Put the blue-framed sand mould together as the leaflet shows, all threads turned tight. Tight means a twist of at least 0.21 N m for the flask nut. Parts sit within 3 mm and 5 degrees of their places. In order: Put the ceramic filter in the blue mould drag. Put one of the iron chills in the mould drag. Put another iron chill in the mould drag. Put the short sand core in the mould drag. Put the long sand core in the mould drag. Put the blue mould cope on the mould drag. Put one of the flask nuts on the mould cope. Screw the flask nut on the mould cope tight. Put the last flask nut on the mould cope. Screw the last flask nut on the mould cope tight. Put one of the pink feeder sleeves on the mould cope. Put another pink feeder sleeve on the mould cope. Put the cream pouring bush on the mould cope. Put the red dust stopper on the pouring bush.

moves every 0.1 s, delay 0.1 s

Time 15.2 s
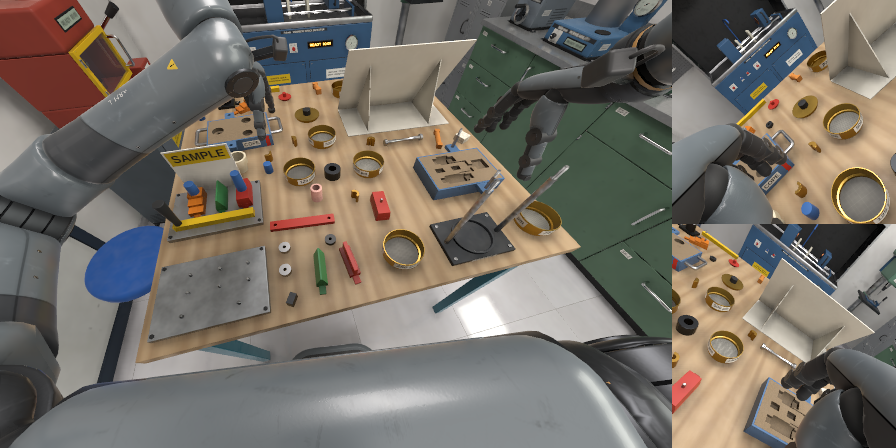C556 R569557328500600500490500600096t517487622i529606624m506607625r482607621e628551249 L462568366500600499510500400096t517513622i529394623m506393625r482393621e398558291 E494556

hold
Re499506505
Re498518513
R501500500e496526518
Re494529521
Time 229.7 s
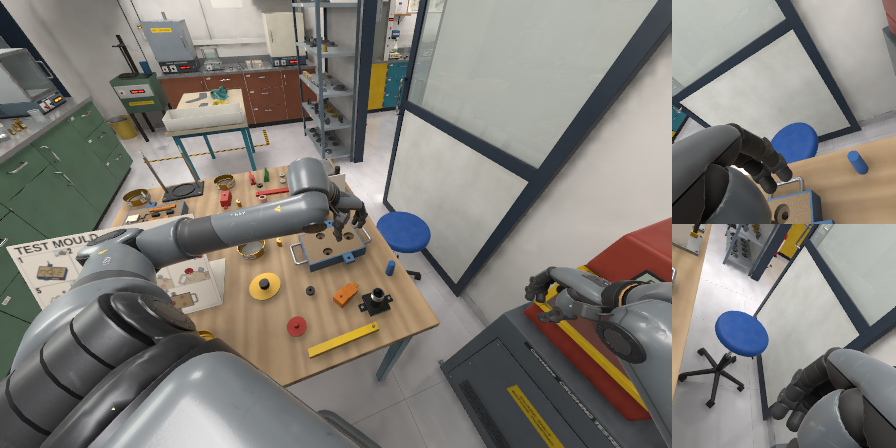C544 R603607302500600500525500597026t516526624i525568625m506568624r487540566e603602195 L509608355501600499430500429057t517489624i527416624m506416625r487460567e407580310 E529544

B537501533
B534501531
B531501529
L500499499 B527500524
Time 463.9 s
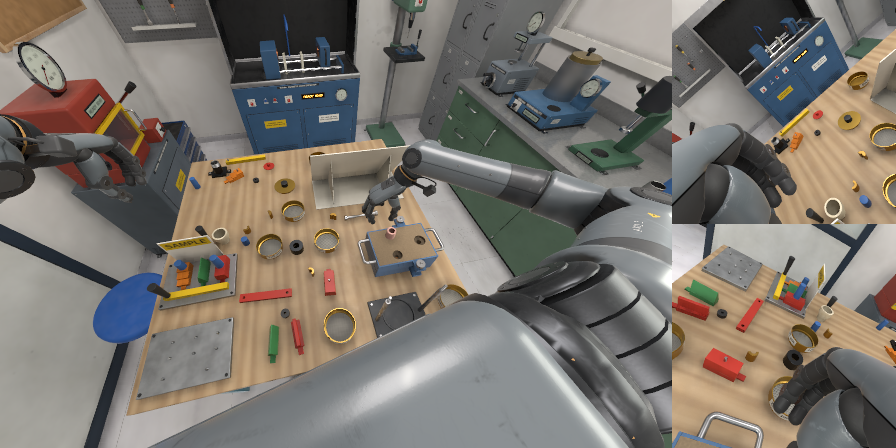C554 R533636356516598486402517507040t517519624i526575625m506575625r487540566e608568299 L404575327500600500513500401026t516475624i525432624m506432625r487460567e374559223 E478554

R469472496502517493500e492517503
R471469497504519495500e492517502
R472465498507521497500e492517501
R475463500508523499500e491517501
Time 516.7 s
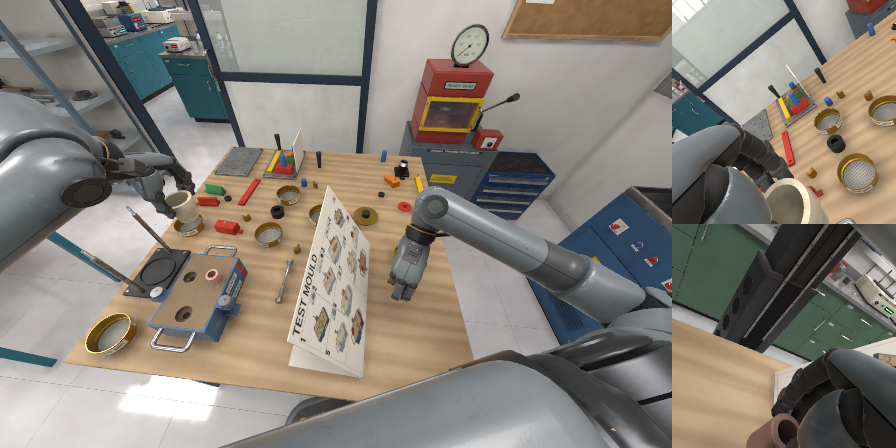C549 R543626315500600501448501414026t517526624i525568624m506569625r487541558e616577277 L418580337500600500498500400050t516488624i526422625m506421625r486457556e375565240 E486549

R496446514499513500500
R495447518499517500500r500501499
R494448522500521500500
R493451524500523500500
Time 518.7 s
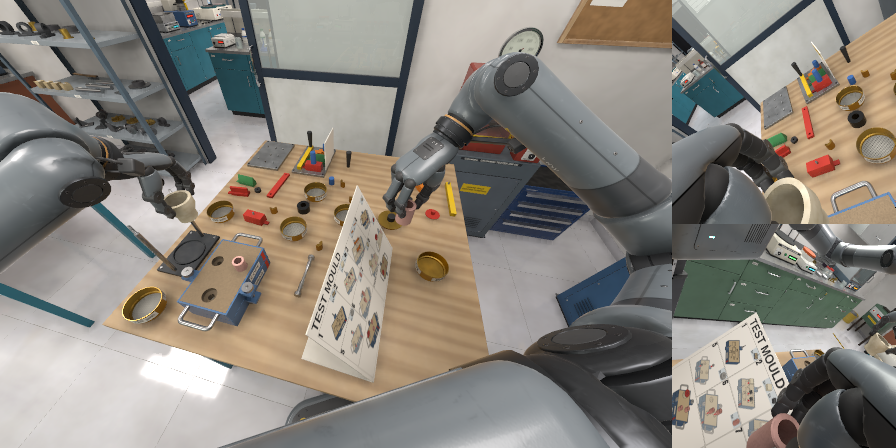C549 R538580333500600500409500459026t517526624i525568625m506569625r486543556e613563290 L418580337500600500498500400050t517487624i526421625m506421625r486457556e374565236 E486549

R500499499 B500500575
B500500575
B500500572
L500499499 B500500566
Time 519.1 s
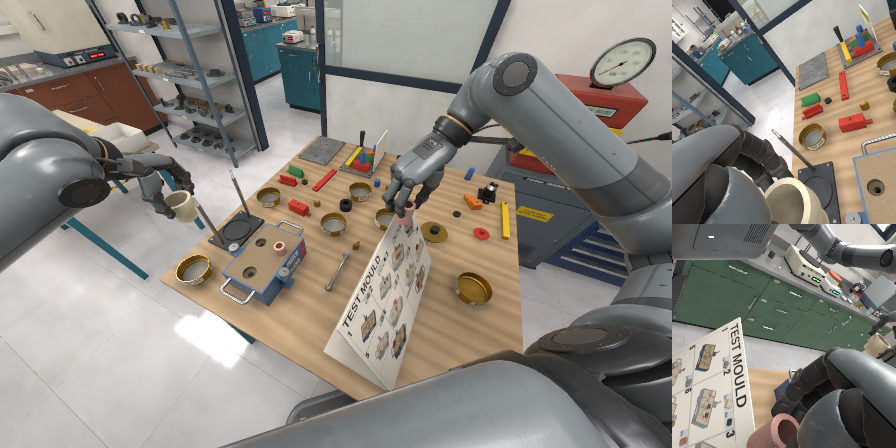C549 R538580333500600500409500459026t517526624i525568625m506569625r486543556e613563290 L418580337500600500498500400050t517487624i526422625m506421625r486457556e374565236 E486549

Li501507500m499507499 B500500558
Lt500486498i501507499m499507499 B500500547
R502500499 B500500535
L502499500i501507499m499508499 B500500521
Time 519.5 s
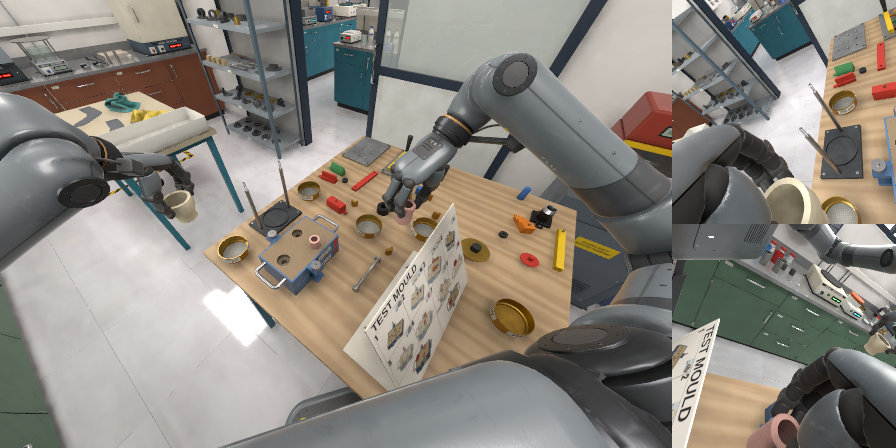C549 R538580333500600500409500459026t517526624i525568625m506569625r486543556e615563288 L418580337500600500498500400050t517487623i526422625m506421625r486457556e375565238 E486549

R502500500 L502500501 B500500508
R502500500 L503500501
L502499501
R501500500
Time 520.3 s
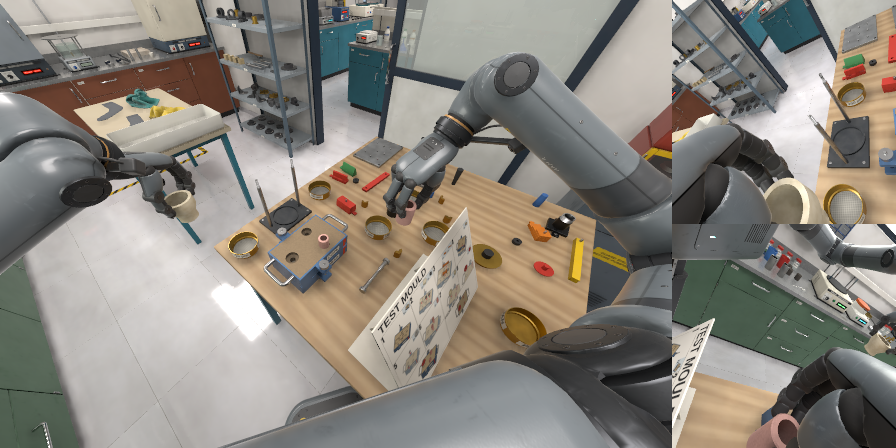C549 R538580333500600500409500459026t517526624i525568625m506569625r486543556e615563287 L419580337500600500498500400050t516488623i526422625m506421625r486457556e375565240 E486549

R501486500e500487500 L501486500e500487500
R501481500e500480500 L501480500e500480500
R500481499e500480500 L500481499e500480499
R499486499e500485500 L499485499e500485499
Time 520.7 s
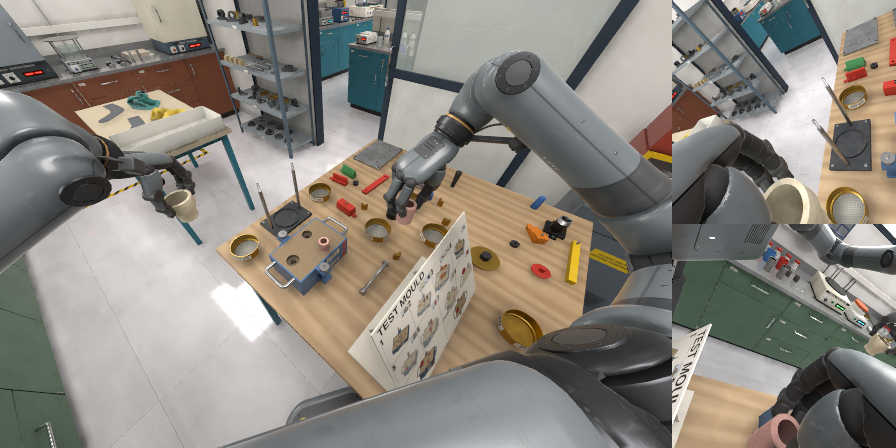C549 R538580333500600500409500459026t517526624i525568625m506569625r486543556e615562287 L419579337500600500498500400050t516488623i526422625m506421625r486457556e375564240 E486549

hold
R500499500
hold
hold
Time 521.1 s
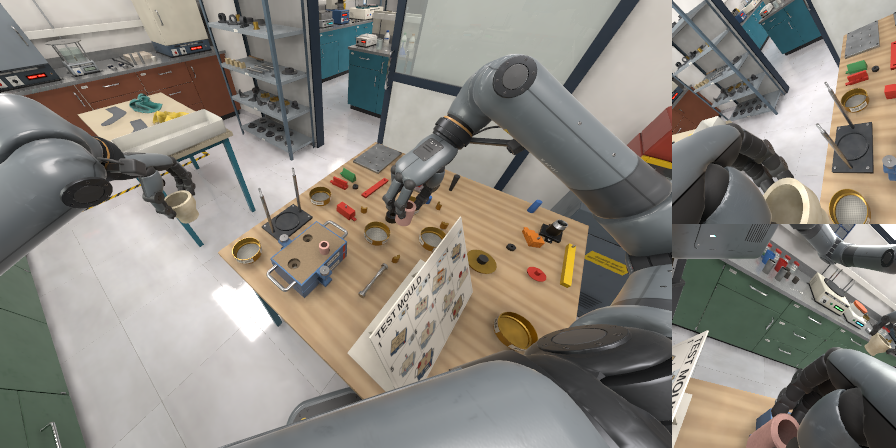C549 R538580333500600500409500459026t517526624i525568625m506569625r486543556e615563287 L418580337500600500498500400050t516488623i526422625m506421625r486457556e375565240 E486549

hold
R493506504500501500500
R485513509500502500500
R476522515500502500500 Lt502486499i501506499m499508498
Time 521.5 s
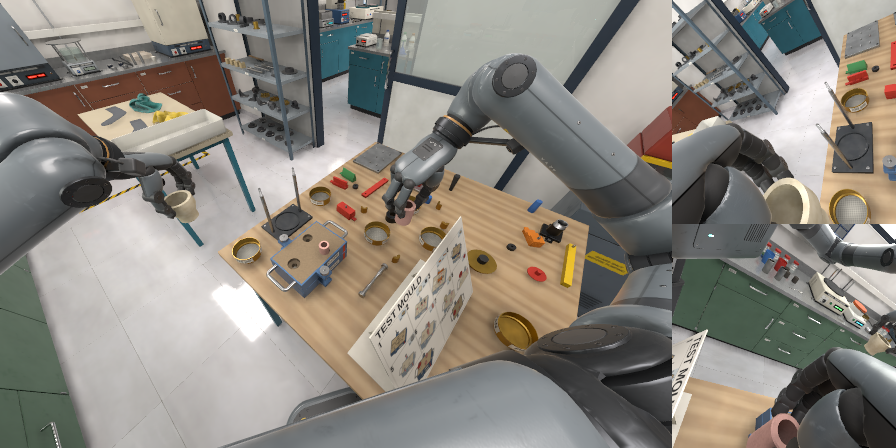C549 R536582335500600500408500460026t517526624i525568625m506569625r486543556e614564289 L418580337500600500498500400050t516488623i526422625m506421625r486457556e375565240 E486549

R469528520500503500500 Li501506499m499508498
R465532522500504500500 Li501506499m499508498
R463533522501504501500 Li501506500m499507499
R463533522501504501500 Li501506500m499507499
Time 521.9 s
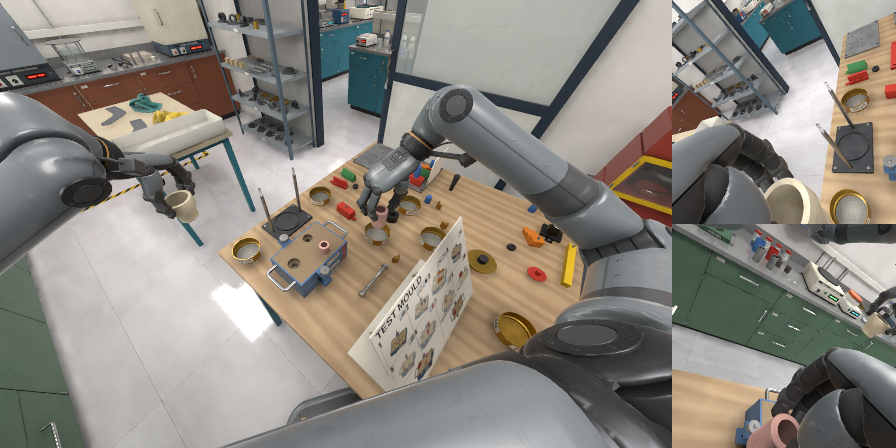C549 R523594343501600499407500465026t517526624i525568625m506569625r486543556e605572298 L418580337500600500498500400050t517488624i526422624m506421625r486457556e375565239 E486549

R463533522501504501500 Li501506500m499507499
R463533522501504501500 Li501507499m499508498
R463533522501505501500 Li501507499m499508498
R463534523501505500500 Li501507499m499508498
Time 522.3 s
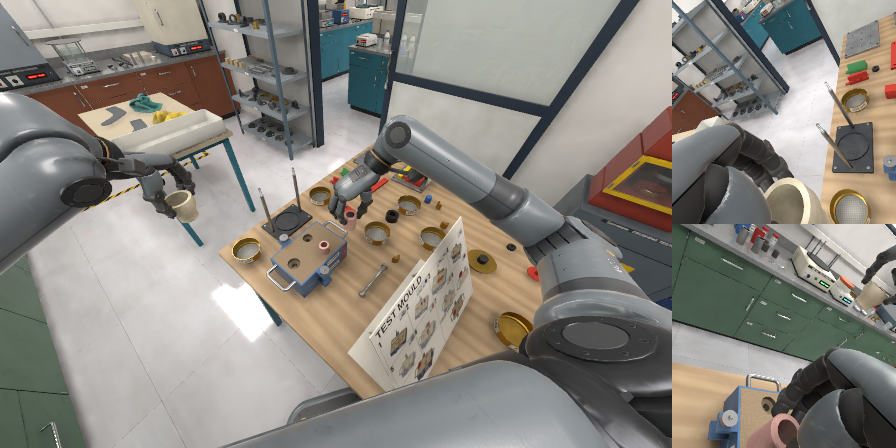C549 R506609353500600499405500470026t517526624i525568625m506569625r486543556e592579307 L418580337500600500498500400050t517488624i526422625m506421625r486457556e375565240 E486549

R463534523500504500500 Li501506499m499507498
R463534522500504501500 Li501506499m499507498
R464534522501504501500 Li501506500m499507499
R465534521501504500500 Lt500486499i501506500m499507499
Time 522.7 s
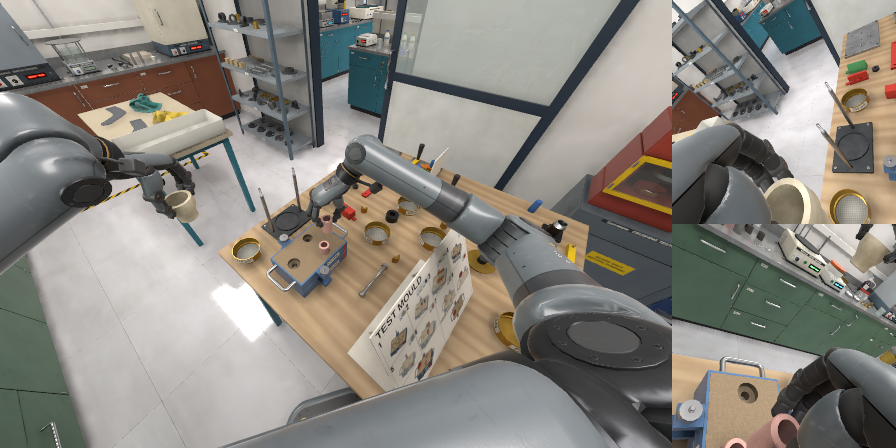C549 R490624362500600499403500476026t517526624i525568625m506569625r486543556e576585312 L418580337500600500498500400050t517488624i526422624m506421625r486457556e375565240 E486549

R469534519501504500500 Li501506500m499507499
R481531512 Li501507499m499508498
R492525505501501501500 Li501507499m499508498
R499514501 Li501507499m499508498
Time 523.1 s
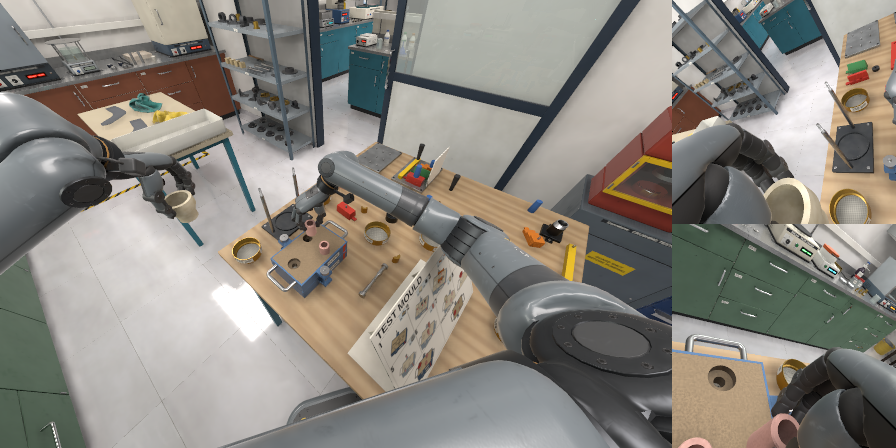C549 R480637369501600499402501479026t517526624i525568625m506569625r486543556e565588314 L419580337500600500498500400050t516488624i526422625m506421625r486457556e375565239 E486549

L502499499i501506499m499507498
Li501506499m499507499
Li501506499m499507499
R499501500 Li501506499m499507499
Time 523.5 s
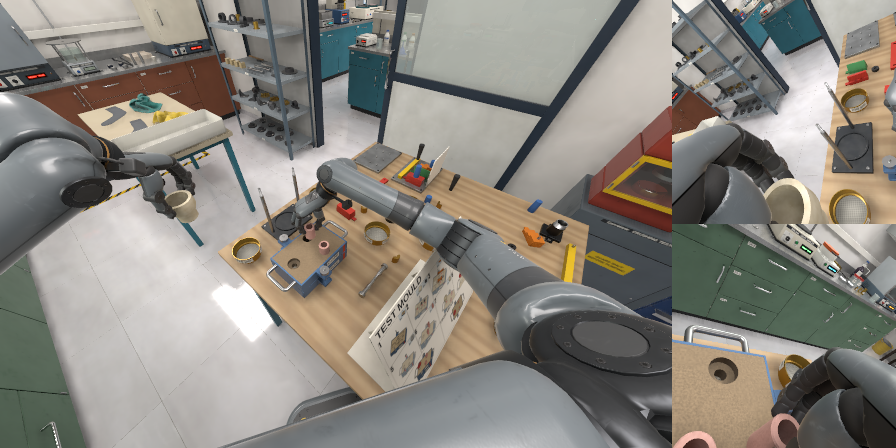C549 R479640369500600500402500479026t517526624i525568625m506569625r486543556e564588314 L418580337500600500498500400050t516488624i526422625m506421625r486457556e375565240 E486549

R497507503 Li501506499m499507498
R495512505 Lt502486498i501506499m499507498
R494511504 Li501506500m499507499
R495509502 Li501506500m499507499
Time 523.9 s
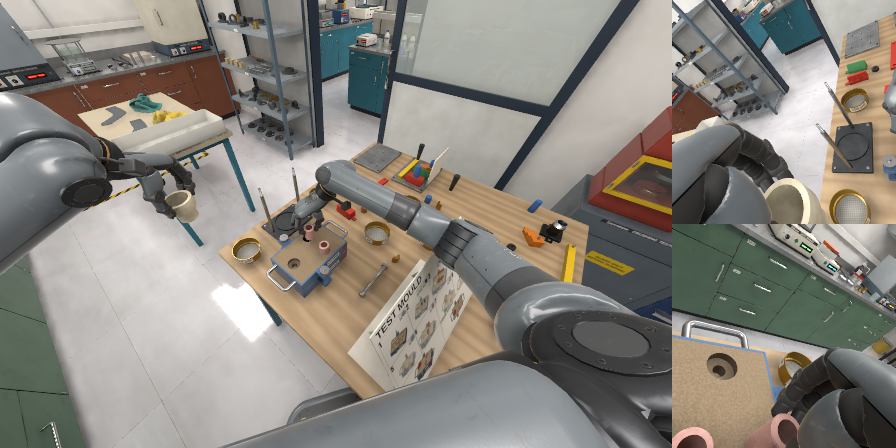C549 R478642370500600500402500480026t517526624i525568625m506569625r486543556e562589314 L419580337500600500498500400050t516488624i526422624m506421625r486457556e375565240 E486549

R496506501501500500500 Li501506500m499507499
R498504501 Li501507499m499508498
R498503501 Lt500487499i501507499m499508499
R498503501 Li501507499m499508499
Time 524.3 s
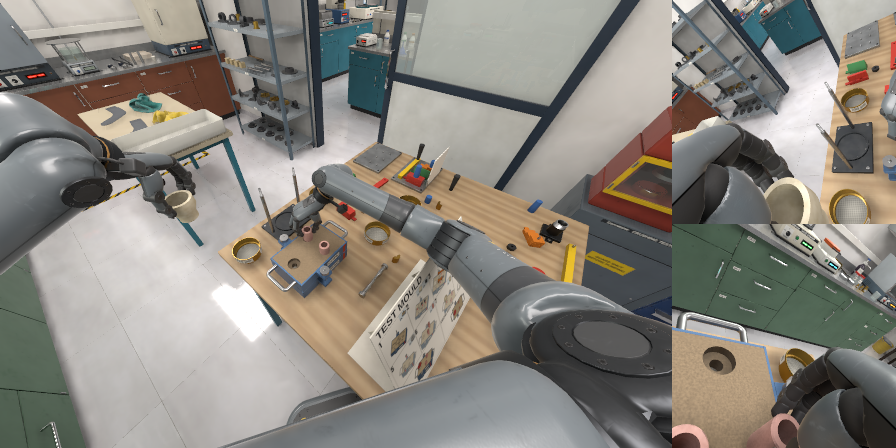C549 R477646371500600501402500479026t517526624i525568625m506569625r486543556e559589314 L419580337500600500498500400050t517487623i526422625m506421625r486457556e375565240 E486549

R499503501t502512497i500493498 Li501507500m499508499
R501503500 Li501506499m499507498
Lt501486498i501506499m499507498
Rt501509499i500496499m500495499 Li501506499m499507498
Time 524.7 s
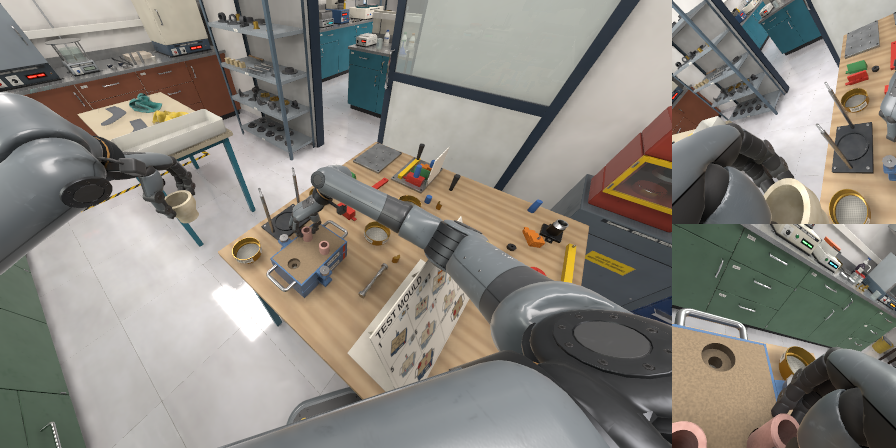C549 R476647371500600501402500480026t517526624i525567624m506569625r486543556e559589314 L419580337500600500498500400050t516488624i526422625m506421625r486457556e375565240 E486549

Rt501509498 Li501506500m499507499
Li501506500m499507499
R500501500 Lt501486499i501506500m499507499
R500504500 Li501507499m499508498
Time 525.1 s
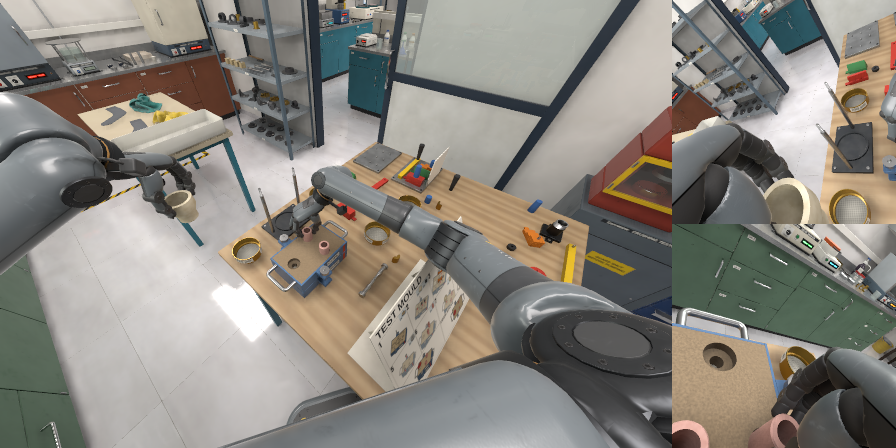C549 R477647371500600501402500479026t517525624i525568624m506569625r486543556e559589314 L419580337500600500498500400050t516487623i526422625m506421625r486457556e375565240 E486549

R500507499t501507499i500497499m500496499 Li501507499m499508498
R501506499t500502500i500499500m500499500 Li501506499m499508498
Rt500499500i500501500m500501500 Li501506499m499507499
Rt500499500i500501500 Li501506500m499507499
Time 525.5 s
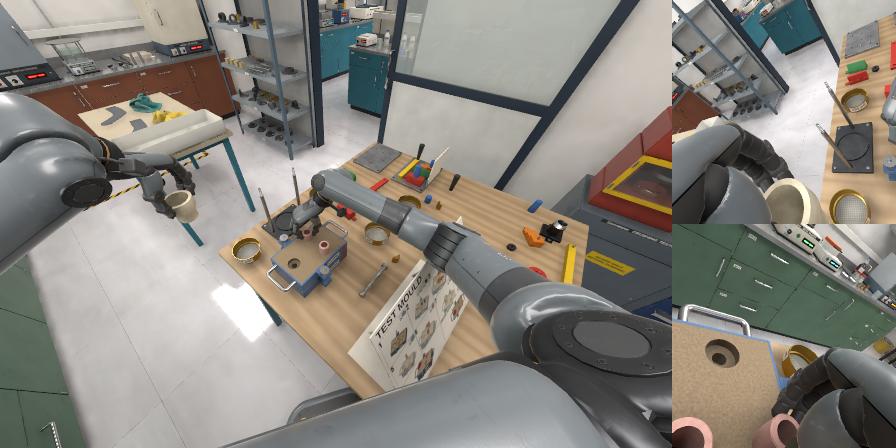C549 R476649371500600501402500479027t517525624i525568624m506569625r486543556e558590314 L419580337500600500498500400050t516488623i526422625m506421625r486457556e375565240 E486549

Rt500498500i500502500m500502500 Li501506500m499507499
Rt500498500i500502500m500502500 Li501506499m499507498
Rt500495500i501505500m500505500r500499502 Li501506499m499508499
Rr500499505 Li501506499m499508499
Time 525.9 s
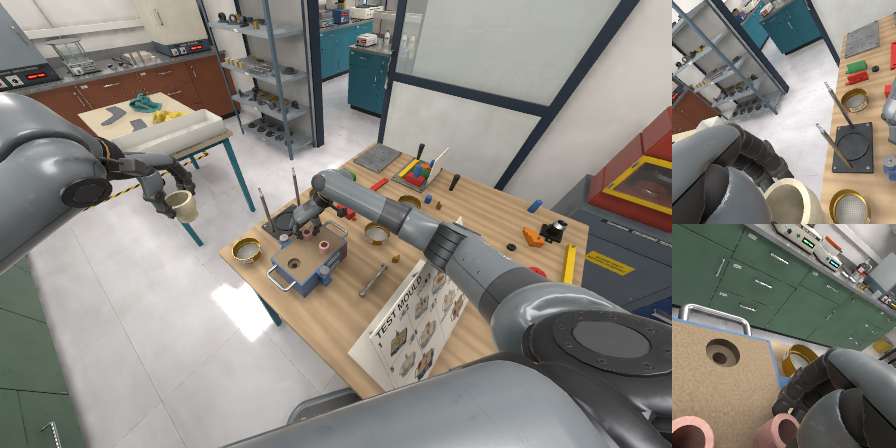C549 R477649371500600501402500479031t517523624i526570624m506571625r486543556e558590314 L419580337500600500498500400050t516488623i526422625m506421625r486457556e375565240 E486549

Rr500497506 Li501506499m499507498
Rm500500499r500498506 Li501506499m499508498
Rr500499505 Li501506499m499508498
Rr500500504 Lt502486499i501506500m499507499
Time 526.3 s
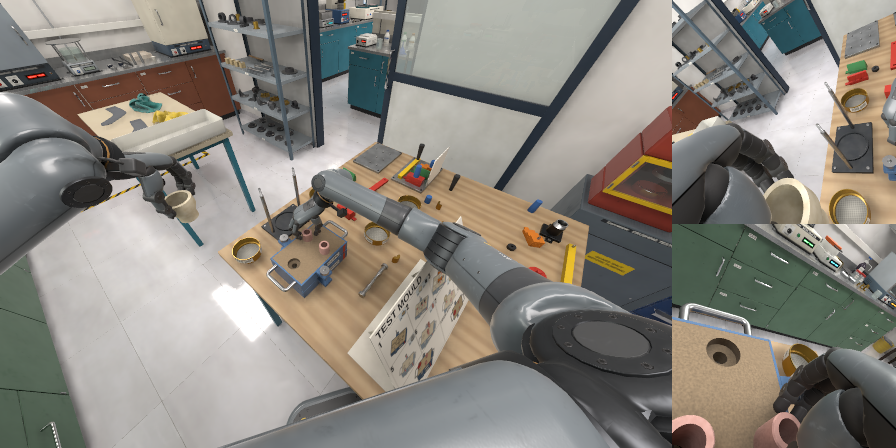C549 R477649371500600501402500479039t517519624i526574624m506575625r487540563e558590314 L419580337500600500498500400050t516488624i526422624m506421625r486457556e375565240 E486549

Li501506500m499507499
Li501506500m499507499
Li501507499m499508498
R500498500 L501501500t501486498i501507499m499508498
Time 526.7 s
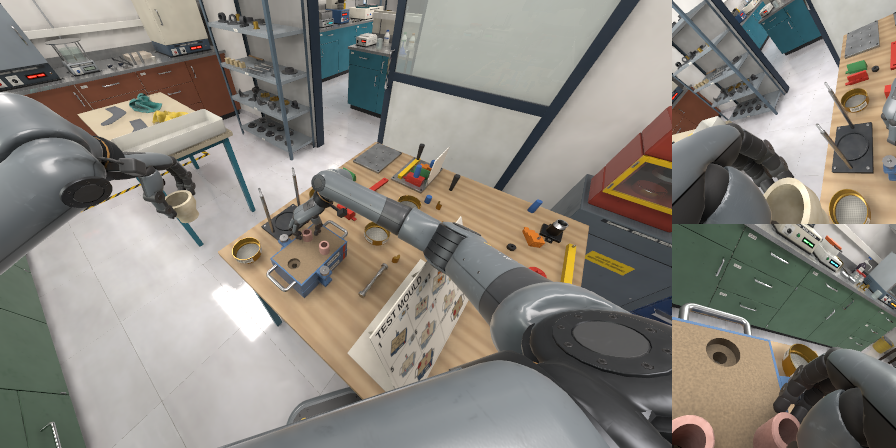C549 R477649371500600501402500479039t517519624i526574624m506574624r487540566e558590314 L419580337500600500498500400050t517487624i526421625m506421625r486457556e375565240 E486549

R500489500 L507507500500503500500i501507499m499508498
R501478500 L514515501500507500500i501506499m499507498
R505465500500502500500 L523524502500512500500i501506499m499507498
R511457500500504500500 L531531503500515500500t500486499i501506500m499507499
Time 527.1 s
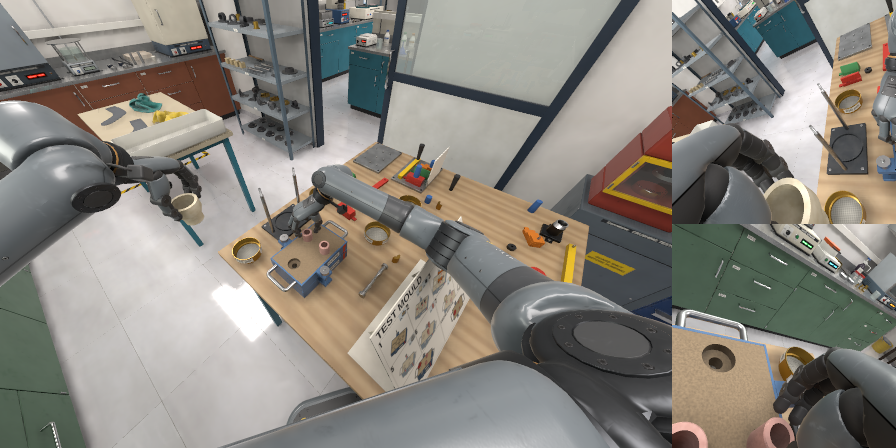C549 R477643371500600501402500480039t517519624i526574624m506574624r487540566e562588315 L423584338500600500491500400050t517488623i526422625m506421625r486457556e376568241 E486549

R526462502499508500500e531489499 L535536503500516500500i501507500m499507499
R541473504499513500500t500504499i500498500m500498500 L536537503500517500500i501507500m499507499
R550486505500516500500t500505499i500496500m500496500 L537538503500517500500i501507499m499508499
R554496506500517500500t500504500m500496500 L537538504500517500500i501506499m499508499
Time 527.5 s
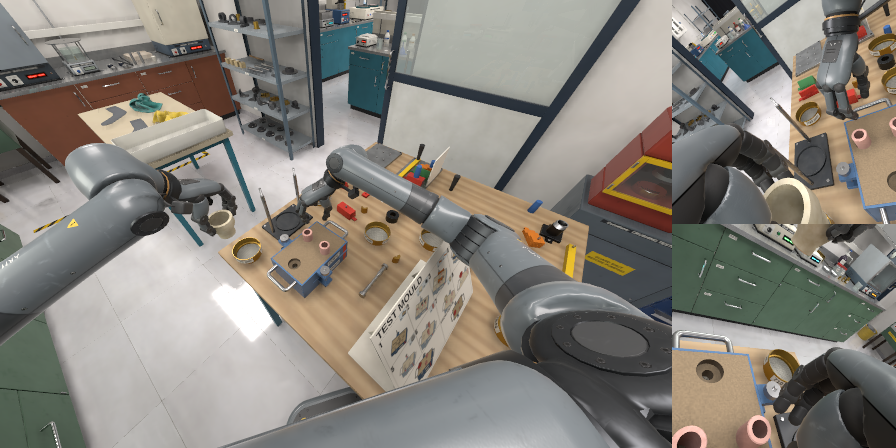C549 R490628373500600501400500495036t517521623i526573624m506573624r487540566e578585311 L438600339500600500466500406050t516487624i526422625m506421625r486457556e380577245 E486549

R555500506499518500500t500502500i500499500m500499500 L536538504500517500500i501506499m499508499
R553500506499518500500t500506499i500498499m500498499r500501499 L535538503501517500500i501506499m499508498
R553500506500518500500t499500500i500500501m500500501r500501500 L535539503500518500500i501506499m499508498
R554500505500518500500t500504500i500498500m500498500r500500499 L535538503500517499500t502486498i501506499m499508498
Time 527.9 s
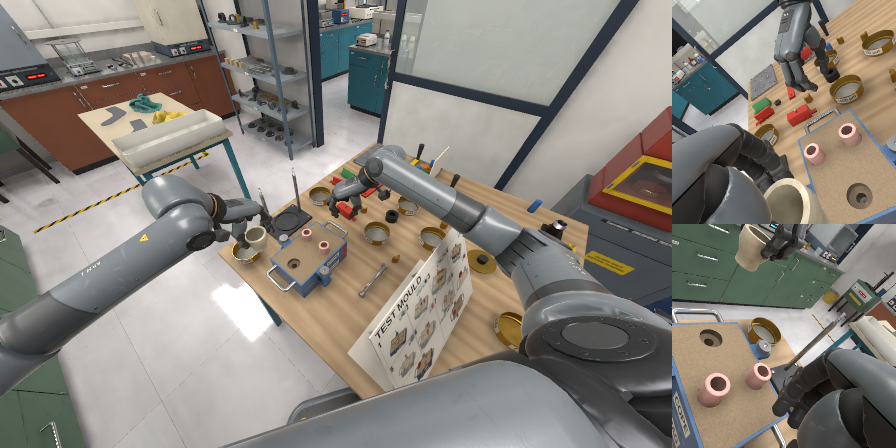C549 R513628375500600501403500522028t517526623i526570624m506570624r487540566e594585301 L453617341499600500443500418050t516488624i526422625m506421625r486457556e386585251 E486549

R555501505499518500500t500498501i500500501m500499501r500500501 L534537503500516499500i501506499m499507498
R554501506499517500500i500499500 L529536503501514500500i501506499m499507498
R553500506500517499500r500500501 L517531502501508500500i501506500m499507499
R553500506500518499500e524486477 L506525500500503500500t501486499i501506500m499507499
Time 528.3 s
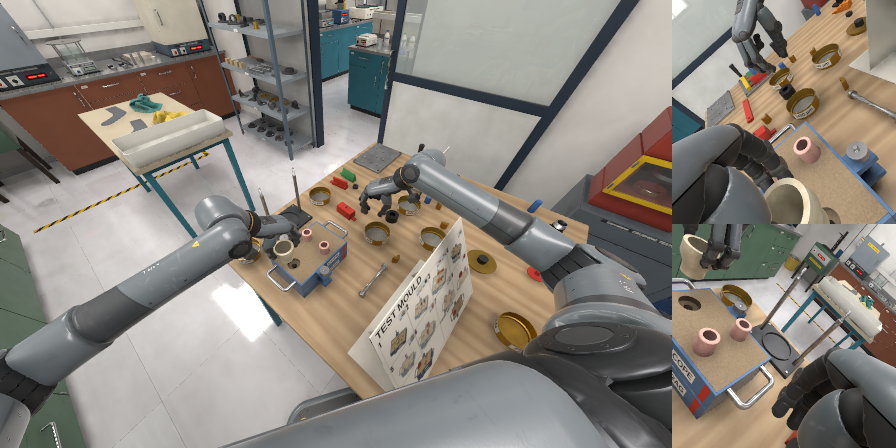C549 R537628378499600500412499547028t517525624i526570625m506569625r487541567e606581290 L467633342500600500426500433050t517488623i526422624m506421625r486457556e392591257 E486549

R553499505500518500500 L501514499i501507500m499507499
R553499504500518500500 L500504499i501507499m499508498
R553500503500518500500 Li501507499m499508498
R554500502500519499500 Li501507499m499508498
